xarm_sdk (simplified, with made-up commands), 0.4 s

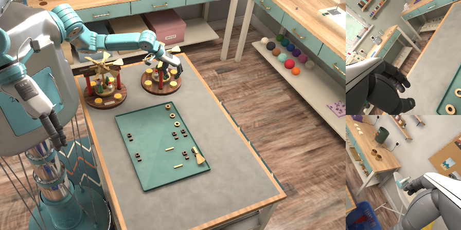R 440 -115 615, 0 0 -100, 100 -8 0, 96, tips 15 -12 123, 21 106 124, 4 106 125. L 223 612 205, 0 6 -100, -73 -69 -4, 22, tips 15 -28 124, 24 -65 125, 6 -65 125. Base. Camera 966 -324 1208, -42 54 -73, 76 65 4
right.set_servo_cartesian([439.5, -114.8, 614.7, 179.8, 0.1, 85.2])
right.set_gripper_position(850)
right.move_thumb(15.0, -12.0, 123.1)
right.move_index(21.2, 105.6, 124.3)
right.move_middle(4.0, 106.3, 125.3)
left.set_servo_cartesian([223.5, 612.3, 205.1, -177.7, 2.5, -46.6])
left.set_gripper_position(194)
left.move_thumb(14.9, -28.3, 123.9)
left.move_index(23.6, -65.0, 125.1)
left.move_middle(6.3, -65.4, 125.3)
base.move(0.0, 0.0, 0.0)

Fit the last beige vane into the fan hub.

right.set_servo_cartesian([439.6, -114.9, 614.5, 179.9, 0.0, 85.2])
left.set_servo_cartesian([310.0, 564.4, 173.2, -178.3, 1.6, -40.1])
left.set_gripper_position(193)
left.move_thumb(15.0, -28.2, 123.9)
left.move_index(23.6, -64.9, 125.1)
left.move_middle(6.2, -65.1, 124.6)
base.move(0.1, -0.2, 0.0)
